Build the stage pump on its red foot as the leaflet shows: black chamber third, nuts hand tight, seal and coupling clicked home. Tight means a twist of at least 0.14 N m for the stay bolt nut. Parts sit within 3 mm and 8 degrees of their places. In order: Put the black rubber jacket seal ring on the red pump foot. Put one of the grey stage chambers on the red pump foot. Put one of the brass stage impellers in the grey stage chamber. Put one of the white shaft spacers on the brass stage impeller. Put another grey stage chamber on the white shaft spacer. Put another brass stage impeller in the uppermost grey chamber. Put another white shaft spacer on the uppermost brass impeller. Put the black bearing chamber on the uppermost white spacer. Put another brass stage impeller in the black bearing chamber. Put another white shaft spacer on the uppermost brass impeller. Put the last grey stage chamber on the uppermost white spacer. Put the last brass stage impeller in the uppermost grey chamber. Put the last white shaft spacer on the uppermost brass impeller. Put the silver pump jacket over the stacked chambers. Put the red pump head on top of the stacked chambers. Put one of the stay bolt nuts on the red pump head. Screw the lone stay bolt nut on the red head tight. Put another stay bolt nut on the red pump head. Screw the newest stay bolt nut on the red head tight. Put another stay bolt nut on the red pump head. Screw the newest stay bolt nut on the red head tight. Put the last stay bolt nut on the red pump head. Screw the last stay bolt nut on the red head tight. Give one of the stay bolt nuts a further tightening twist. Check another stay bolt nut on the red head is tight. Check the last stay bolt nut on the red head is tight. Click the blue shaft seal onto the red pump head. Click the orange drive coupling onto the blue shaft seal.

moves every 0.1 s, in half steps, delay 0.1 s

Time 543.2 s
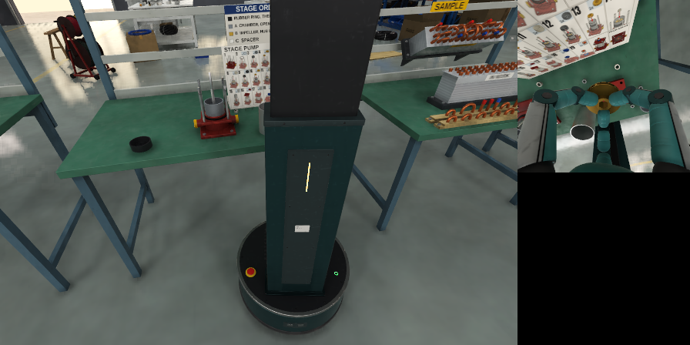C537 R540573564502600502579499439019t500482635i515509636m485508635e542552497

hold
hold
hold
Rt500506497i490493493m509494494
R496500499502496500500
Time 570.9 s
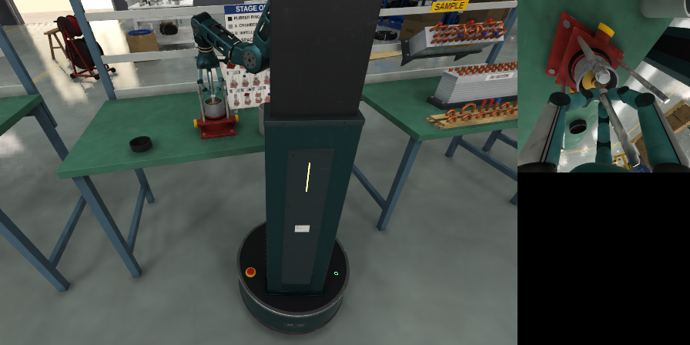C537 R452592515507591460517460410013t500484651i513508651m488507651e499550482

R500518502480500496500t500505498i495495497m503497498
R500526500i495495497m502497498
R500528498i495495497m503497498
R501520496i495495497m503497498
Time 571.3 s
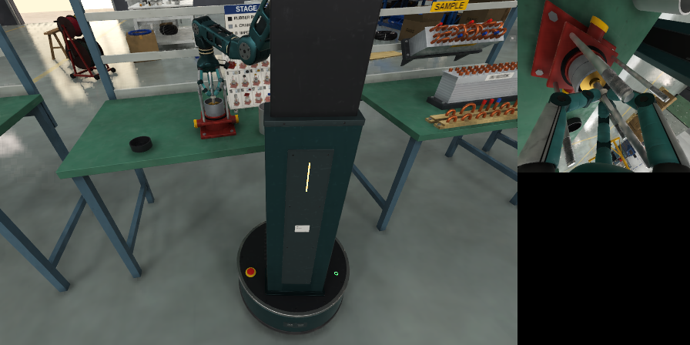C537 R451594516510584447515446417012t500486651i513507651m488507651e496546488

Ri495495498m504497499
Ri495495498m503497499
Ri495495498m504497499
Rt500503499i496496498m503497498
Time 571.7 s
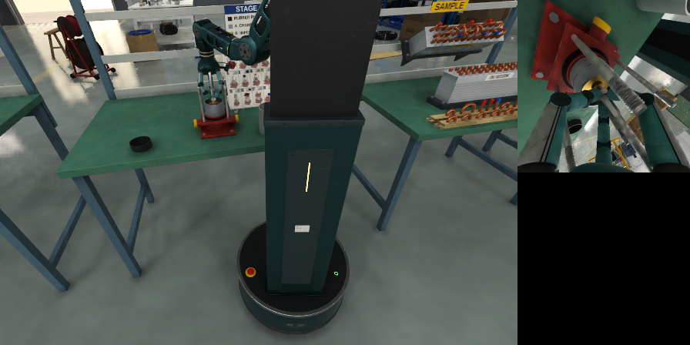C537 R451596516510584447515446417012t500486651i513507651m488507651e497547488

Rt500501499i499499499m501499499
Rt500499500i501500500m499500500
Rt500499500i501501500m499501500
R501502496t500499500
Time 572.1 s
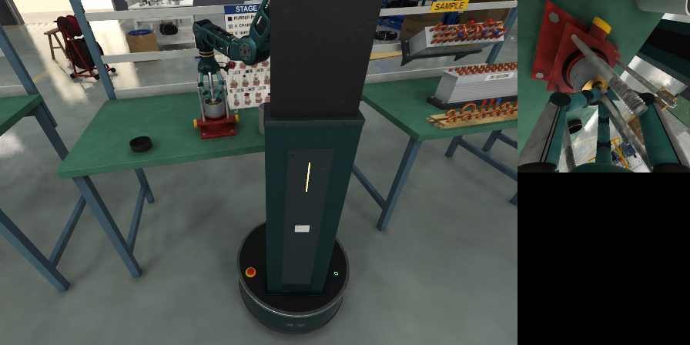C537 R451596516510584447515446417013t500485651i513508651m487507651e497547488

R500486498
R500466498504500501500
R501450496518500503500
R501444492533500506500
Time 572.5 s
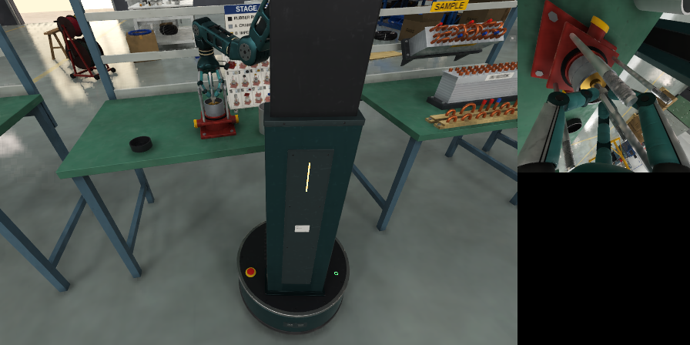C537 R451593516509585448515447417016t500483651i514508652m487508651e497547487

R502434490549500509500
R502424488557500511500
R502408488551500510500t500499500i501501500m498501500
R501402492539500507500t500498501i502501501m497502501
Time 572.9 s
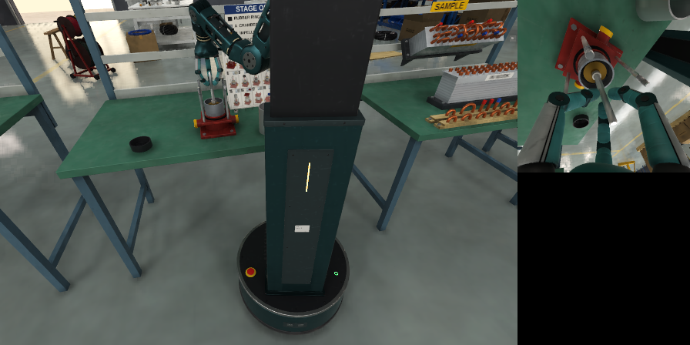C537 R452580515504597478518477404016t500484651i514508651m487508651e499552478

R500420498526500503500t500497502
R500448500516500501500m498501501
R500476502
Ri501501500
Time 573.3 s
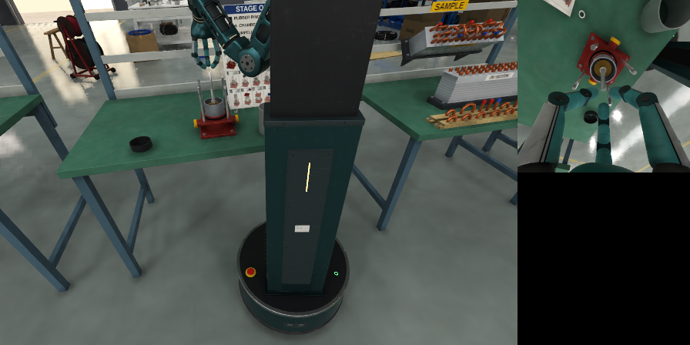C537 R452563514500600500518500402021t500481653i516509652m484509652e496552474

R500498500
hold
R500500502t500497500i502501500m497502501
R502502513498510502500t500496500i503502500
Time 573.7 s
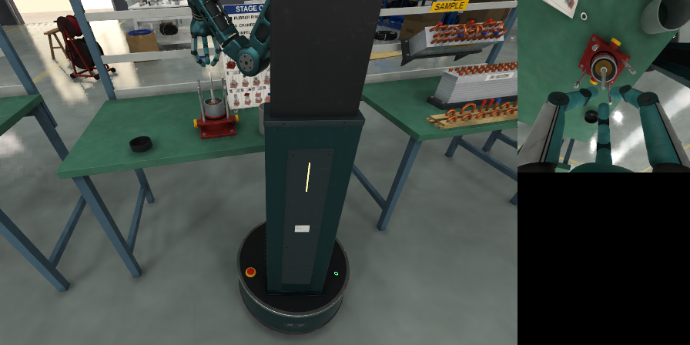C537 R452562514500600500518500402022t500481653i517510652m484510652e496551474

R503504527495522503500m497502500
R510518557491540504500
R516536589488554508500
R521550612488570512500
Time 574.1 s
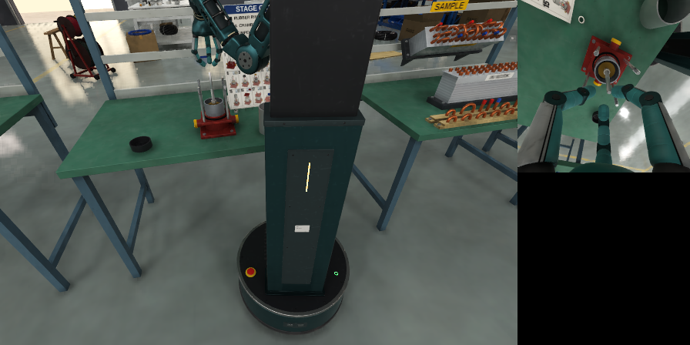C537 R453564520498600497502497400029t500477653i520511652m480511652e495550478

R524560621486580512500
R527564625484588509500
R528564621484590509500
R523560612484582507500
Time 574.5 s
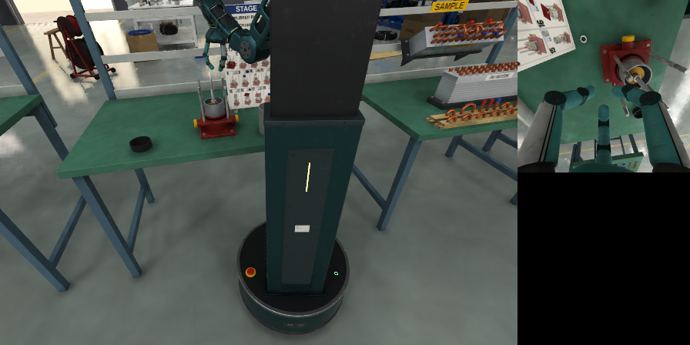C537 R457576544487599489450484415030t500477653i520511652m480512652e497545492

R521552596485570505500
R516536568489550504500
R511522541493532503500
R505510517498516502500
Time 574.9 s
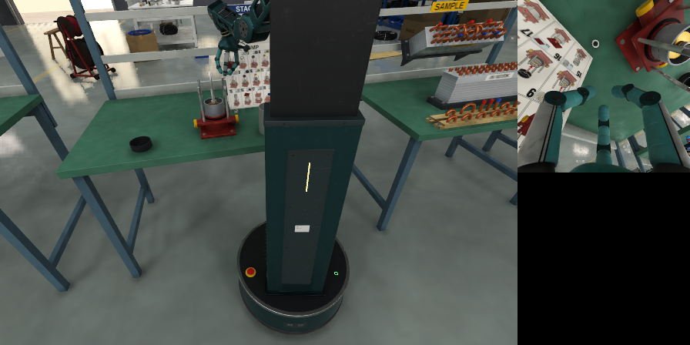C537 R462587564477596487416473452030t500477653i520512652m480512652e497533508

hold
hold
hold
B501500506
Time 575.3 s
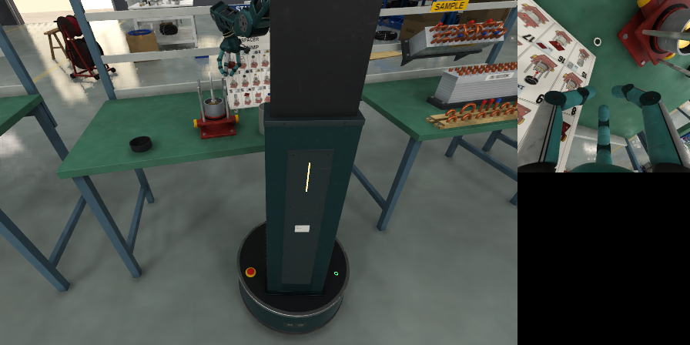C537 R463588566475596488413472459030t500477653i520512652m480512652e497530510

B502500515
B503500527
R496500499 B505500538
B506500549
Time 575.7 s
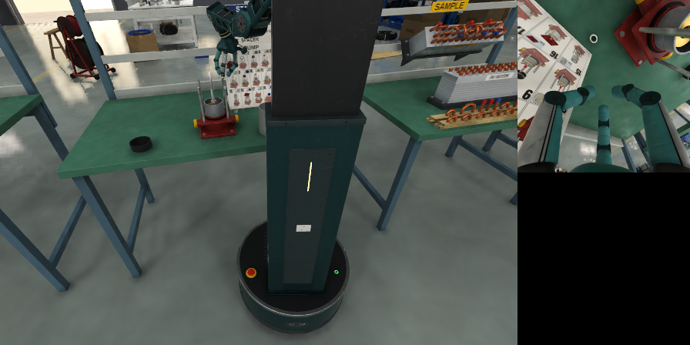C537 R458588564475596487415472455030t500477653i520512652m480512652e494530510

B507500558
B508500565
B509501571
R498500498 B509501576
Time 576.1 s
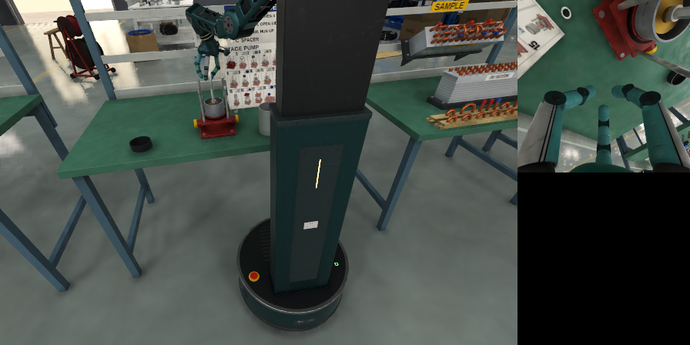C537 R437588553478596483423472442030t500477653i520512652m480512652e482530505

B510501580
B510501581
R500500500 B510501581
B510501580
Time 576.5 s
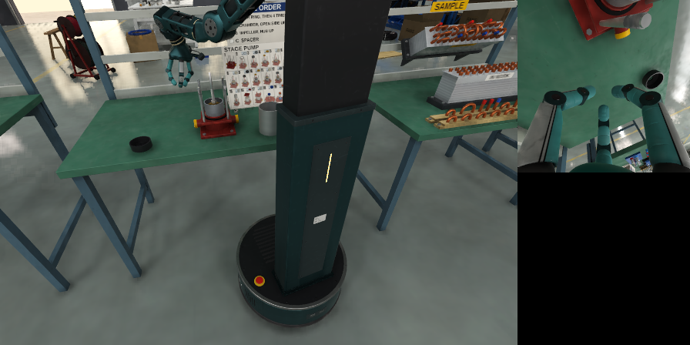C537 R412588531482596479439472426030t500477653i520512652m480512652e467530496

B510501577
B509501572
B508501566
B507500558
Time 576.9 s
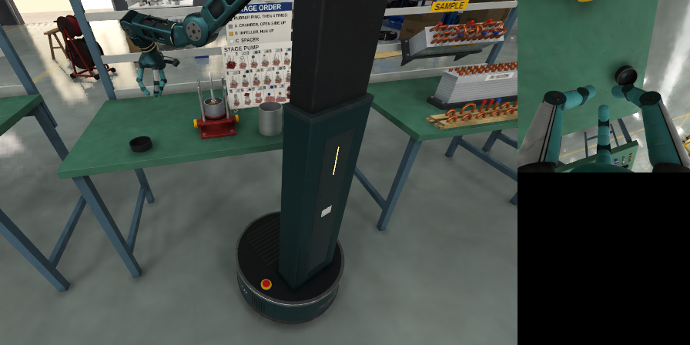C537 R392588506488596475457472414030t500477653i520512652m480512652e454530483

B506500549
R502500502 B505500540
B504500529
B503500518
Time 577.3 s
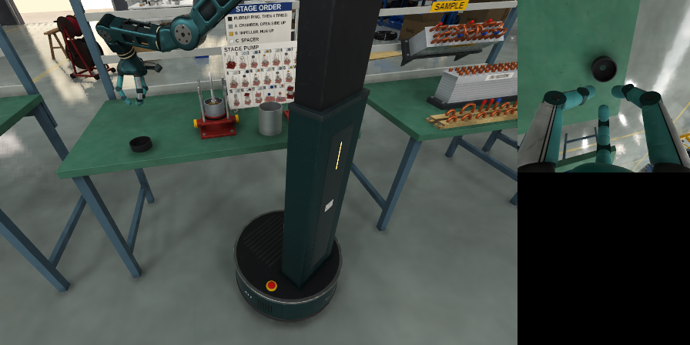C537 R383588486492596474470473409030t500477653i520512652m480512652e448530473

R501498504
hold
hold
hold
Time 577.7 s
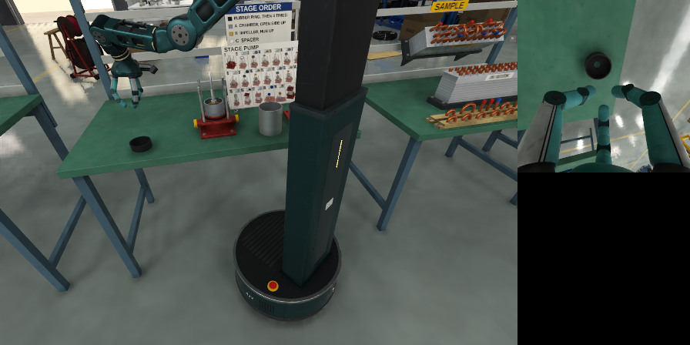C537 R381588483492596474473473408030t500477653i520512652m480512652e446530472

hold
hold
R500502500
R500510500e500510500
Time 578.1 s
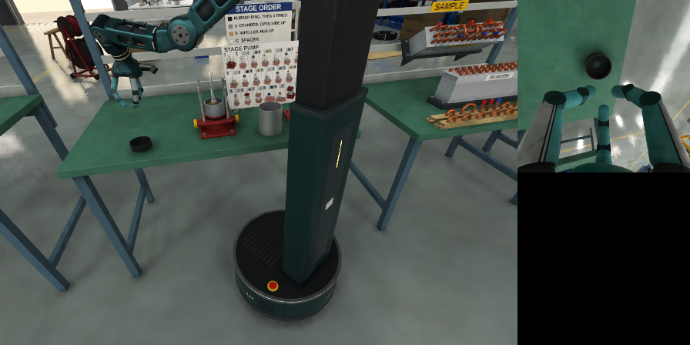C537 R382588483492596474473472408030t500477653i520512652m480512652e446530472

R500522500e500524500
R500536500e500538500
R500548500e500544500
R500556500e500544500
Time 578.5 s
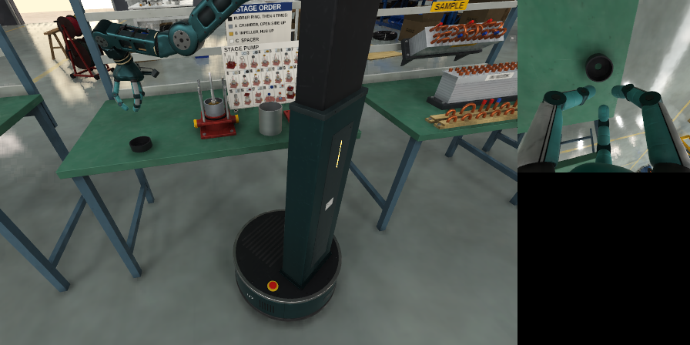C537 R382593483492596474473472408030t500477653i520512652m480512652e446535472

R500550500e500542500
R500542500e500540500
R500538500e500540500
R500540500e500540500
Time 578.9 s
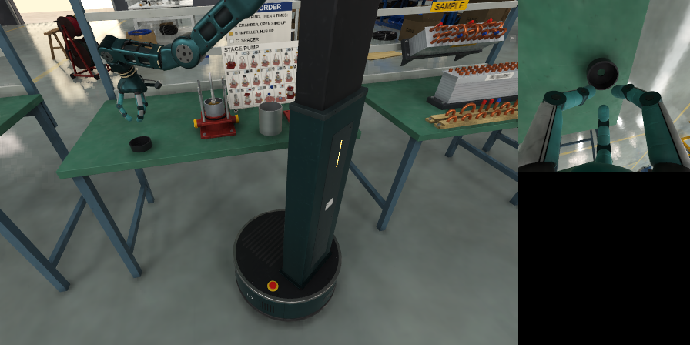C537 R382603483492596473473472408030t500477653i520512652m480512652e446544472

R500540500e500542500
R500540500e500542500
R500538500e500542500
R500530500e500542500
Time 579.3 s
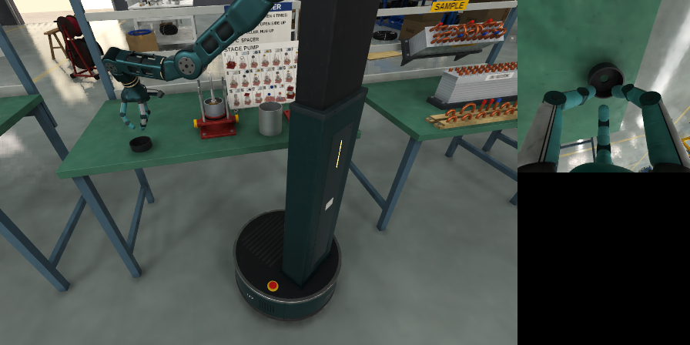C537 R382612483492596474473472408030t500477653i520512652m480512652e446552472

R500514500e500528500
hold
hold
hold
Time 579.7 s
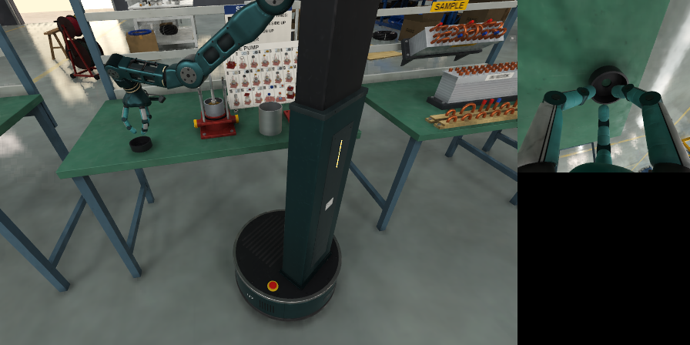C537 R381616483492596474473472408030t500477653i520512652m480512652e446558472

hold
R501518504
R503534507
R503540505
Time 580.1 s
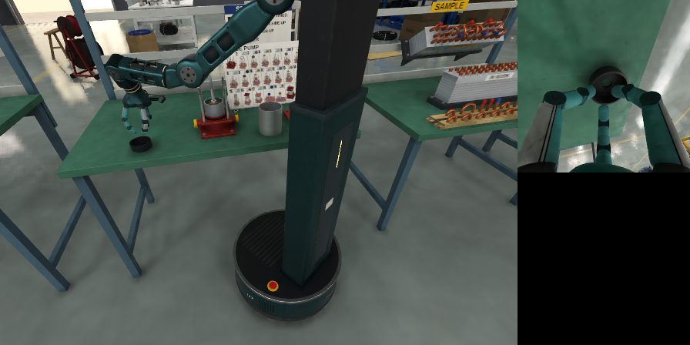C537 R382617483492596474473472408030t500477653i520512652m480512652e446558472

R502536502
R500532500
R500524500
R500514500
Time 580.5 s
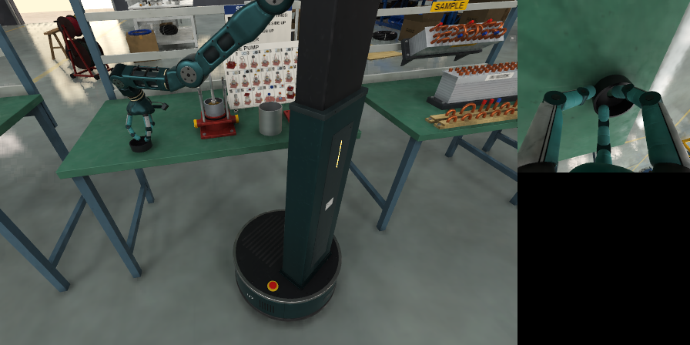C537 R382625484492596473473472408030t500477653i520512652m480512652e446558472

hold
hold
Rt500504500i499499501m501500501
Rt500506500i497498501m503498501
Rt500501499i496498500
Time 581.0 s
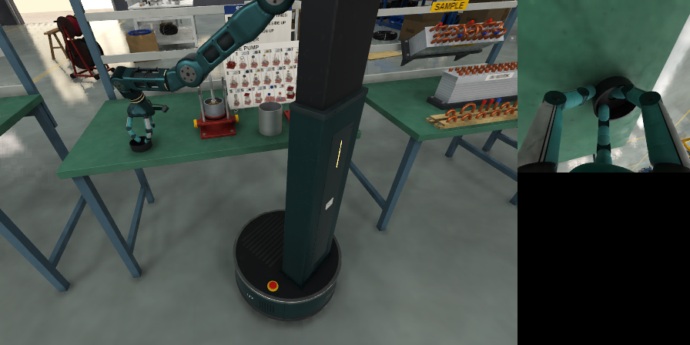C537 R382626484492596473473472408028t500477653i519511652m481511652e446558472

Rt500500499i495497500m504498500
Ri495497500m505497500
Ri495497500
Ri495497500m505497500
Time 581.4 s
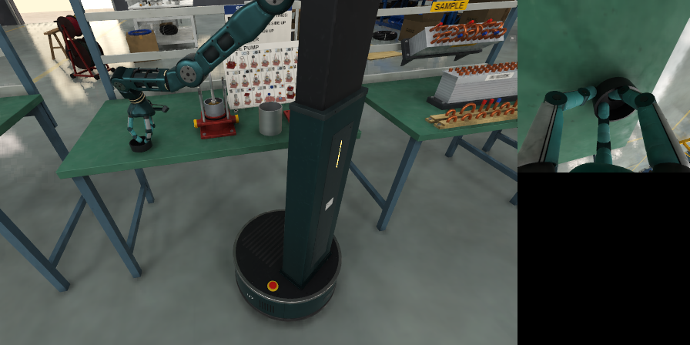C537 R382627484492596474473472408020t500478652i514508653m485508653e446558472

Ri495497500m505497500
Ri495497500m505497500
Ri495497499m505497499
Ri496497499m505497499
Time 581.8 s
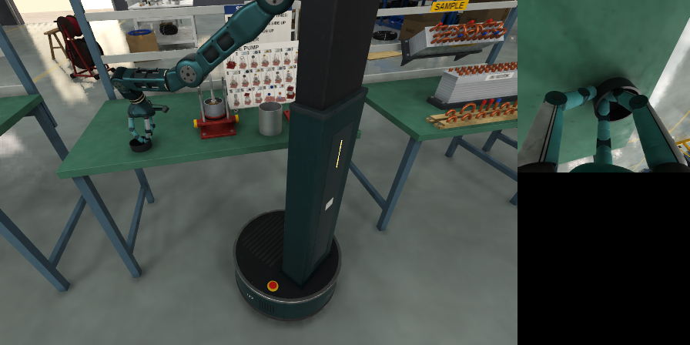C537 R382627484492596474473472408011t500478652i508505653m491505653e446558472

Rt500508497i491495494m509495494
Rt500515493i482490487m518490487
Rt500519491i476486481m524486481
Rt500514493
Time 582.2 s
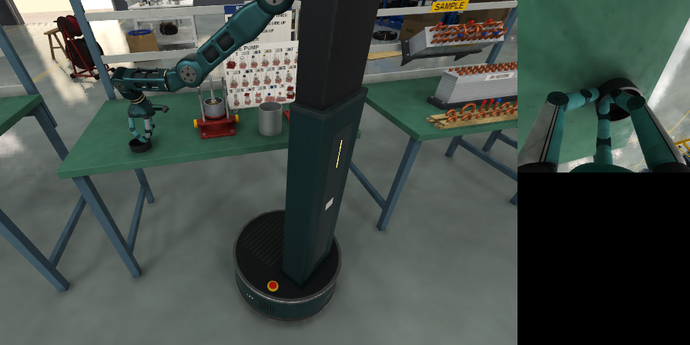C537 R382627484492596474473472408002t500485650i505503652m494503652e446558472

hold
Rm523487483
hold
hold
R500486500
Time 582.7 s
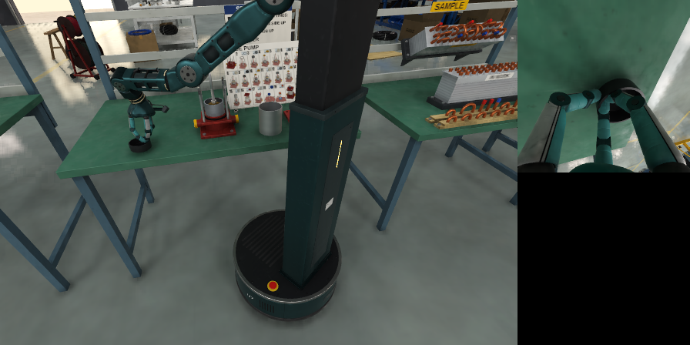C537 R382627484492596474473472408000t500487650i505503652m494503652e446558472

R500474500
R500466500
R502464500
R500474500
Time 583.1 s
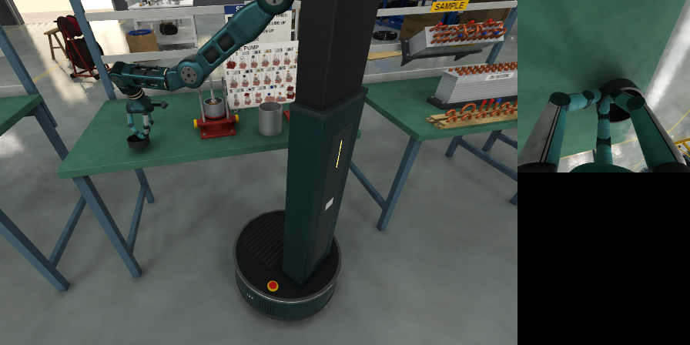C537 R382621484492596474473473408000t500487650i505503652m494503652e447558472

hold
hold
hold
R502490500502500502500
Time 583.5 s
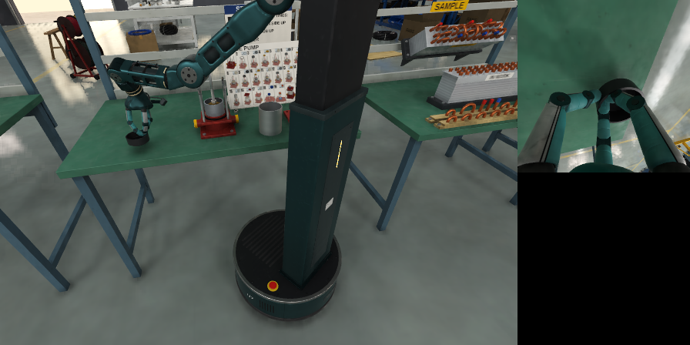C537 R382619484492596474473473408000t500487650i505503652m494503652e447558472

R506478503503502505500
R516464503509508508500
R526458505512512512500
R526464503510510512500
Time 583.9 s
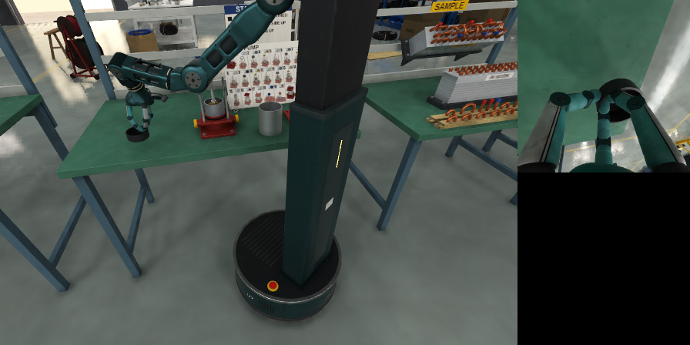C537 R384614484487597479471476408000t500487650i505503652m494503652e450562471

R518476501507506507500
R508488500504502503500
hold
R500500502500500500500
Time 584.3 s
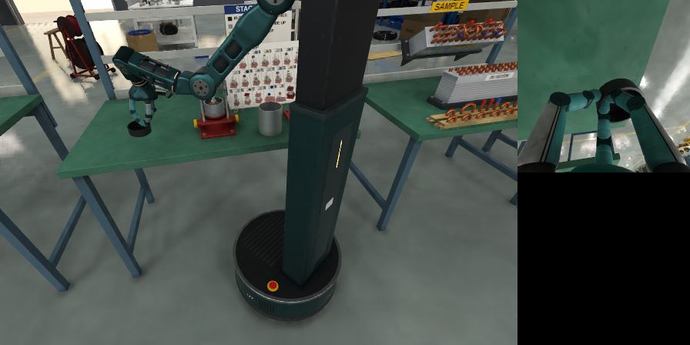C537 R387609485481597484468478408000t500487650i505503652m495503652e455568469

hold
hold
B493500495
B480500487
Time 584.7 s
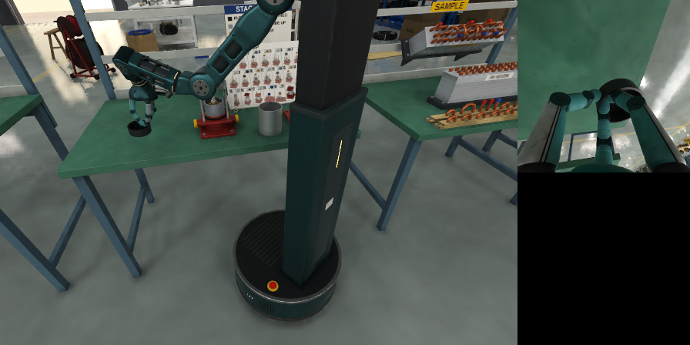C537 R387609485481597484468478408000t500487650i505503652m495503652e455568469

B465501477
B453501468
B444502463
B439502460
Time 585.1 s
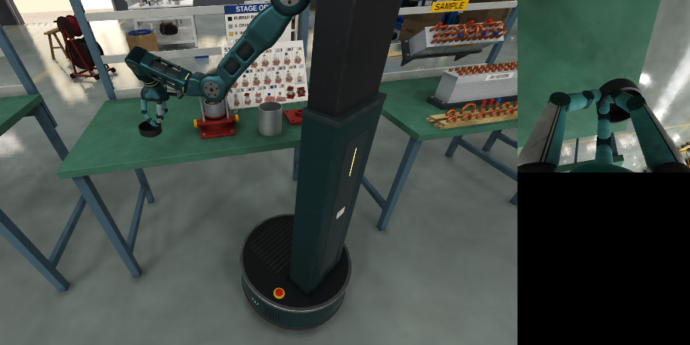C537 R401609484480597485462478410000t500487650i505503652m494503652e465568464

R500500500 B438502459
B440502461
B446502464
B456501471
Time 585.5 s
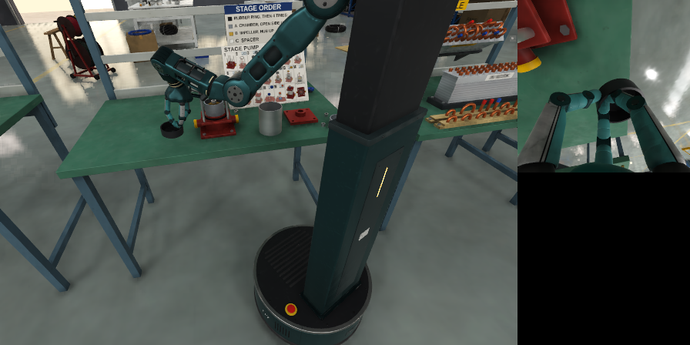C537 R423609479478597487452478415000t500487650i505503652m494503652e485568453

B469501481
B484501490
hold
R495504505
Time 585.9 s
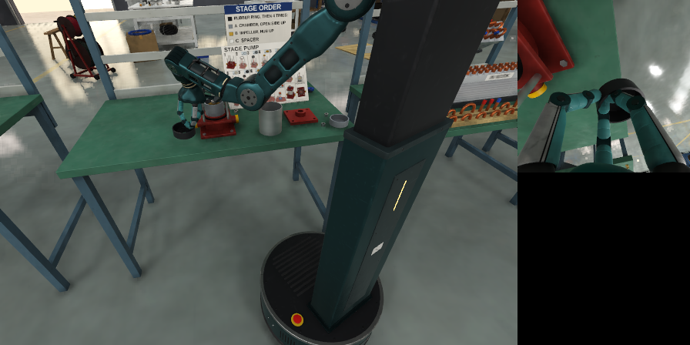C537 R434609476478597489447478418000t500487650i505503652m495503652e495568445

hold
hold
hold
hold
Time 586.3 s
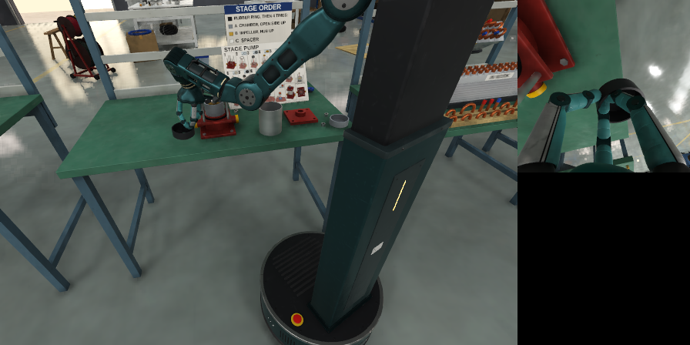C537 R433609477478597489447478418000t500487650i505503652m495503652e495568445

hold
R498500502 B500500500
R497488504500494498500
R497472507502484498500
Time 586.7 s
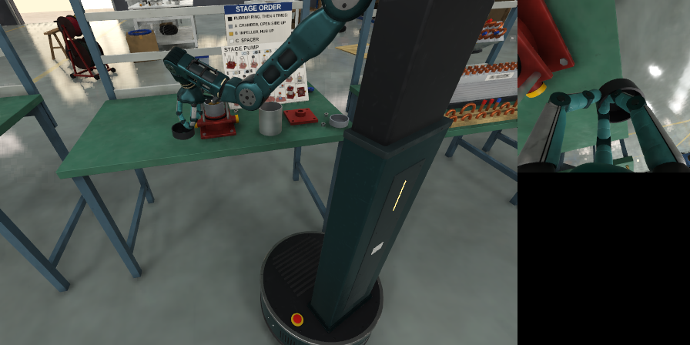C537 R432609477478597488448478418000t500487650i505503652m495503652e495568445

R491446515503470496500
R487424524503460493500
R489404537504456491500
R497392548502456490500
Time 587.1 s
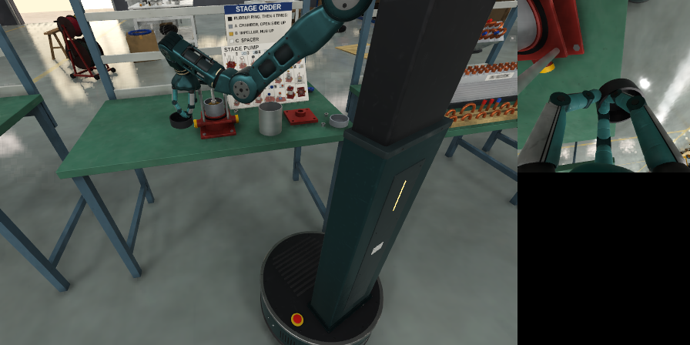C537 R431596480485598486468482407000t500487649i505503652m495503652e491563448

R509390561498464491500
R521396569496472491500
R534408580495474493500
R540420589497474495500
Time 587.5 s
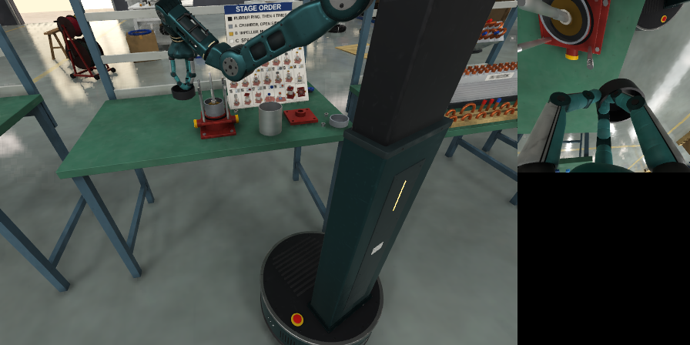C537 R434574493496598482490482402000t500487649i505503652m495503652e485549458

R547432596497474495500
R550444599496474497500
R551468595496474499500
R545490584498478500500
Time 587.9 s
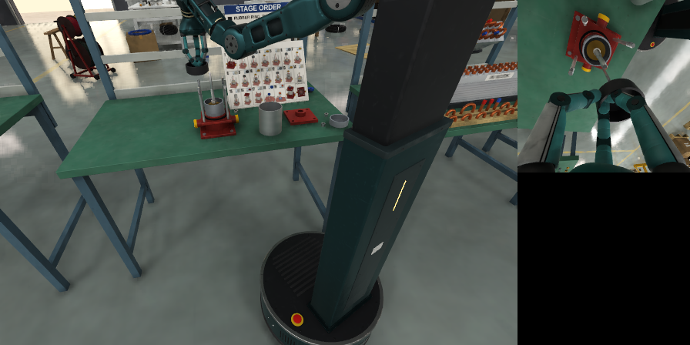C537 R444561513502598479509479403000t500487649i505503652m495503652e487538472

R532510557498486500500
R517518530500492502500
R506514509
R500506502
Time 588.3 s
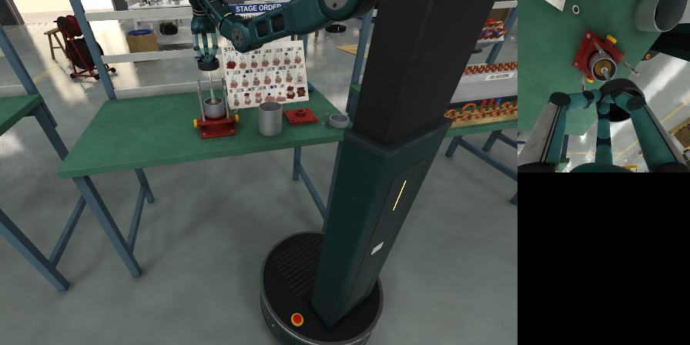C537 R450563524504597478519477404000t500487649i505503652m495503652e492535480

hold
hold
R501506494
R502518490498502500500
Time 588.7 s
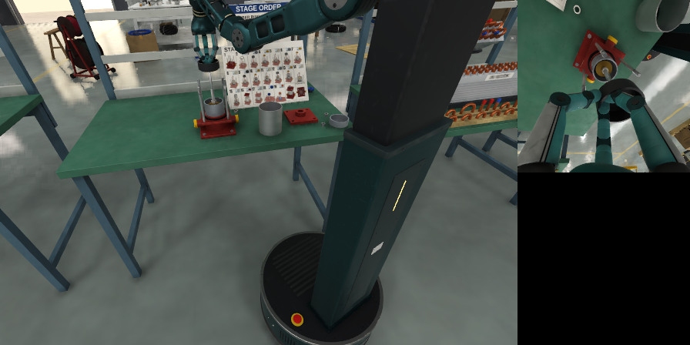C537 R450563524504598478519478404000t500487649i505503652m495503652e492535480

R501544492
R501568496496500499500
R500588498
R500596500496500499500
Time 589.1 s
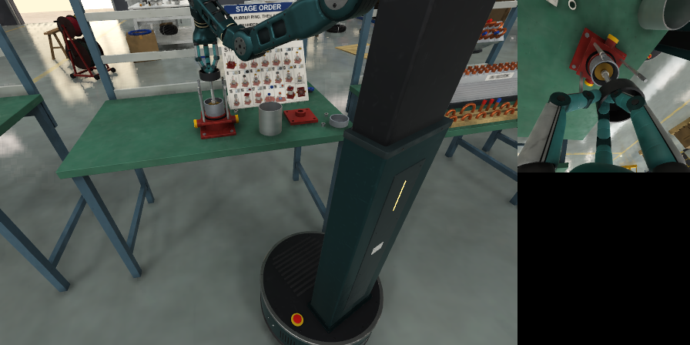C537 R450574523504597476518476405000t500487649i505503652m495503652e494541478

R500592500
R500578500498500500500
R500556500
R500534500
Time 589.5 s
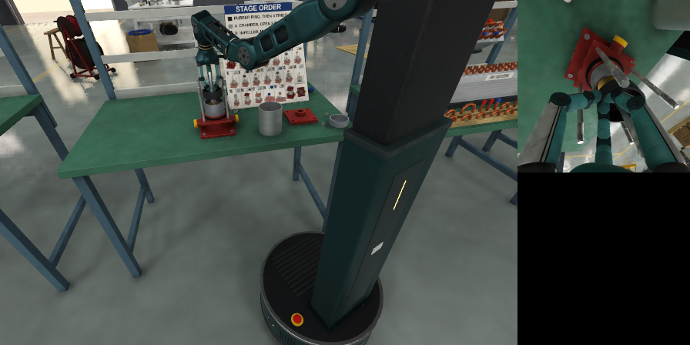C537 R450592522505596474518474405000t500488649i505503652m495503652e496547476

R500518502
R500510502
R500508500502500500500
R503504496504500501500
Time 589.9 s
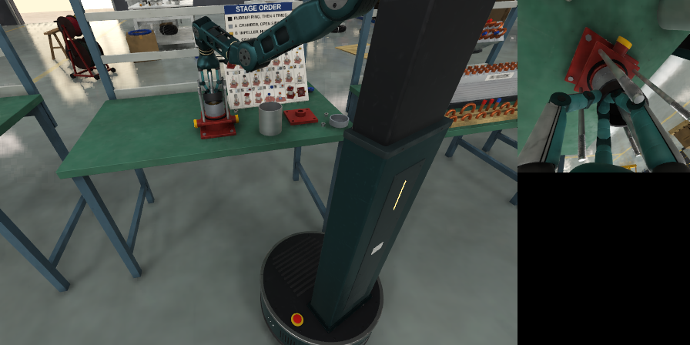C537 R450596523504597475518474405000t500488649i505503652m495503652e497548476

R501504494504500501500
R501504494504500501500t500511494
R501504494
hold
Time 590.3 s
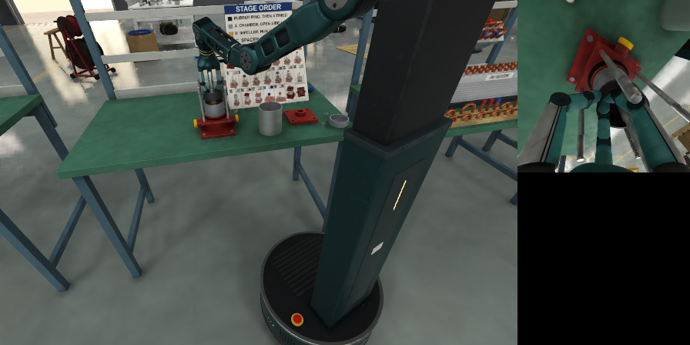C537 R450596523503597478518478404000t500488649i505503652m495503652e498550474

hold
Rt500495499
Rt500494498
Rt500493498
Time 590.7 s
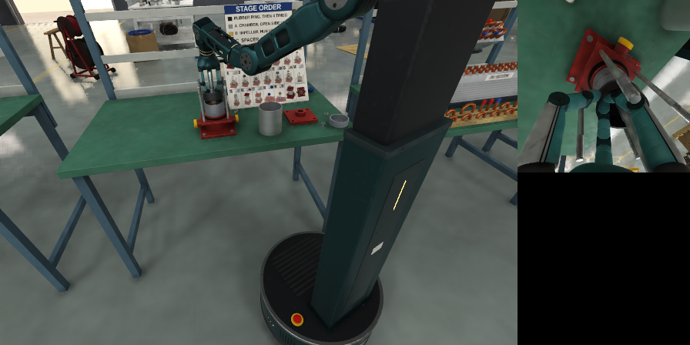C537 R450596523503597478518477404001t500485648i505503652m495503652e498551474

Rt500493498
Rt500488502
Rt500489504
Rt500491504
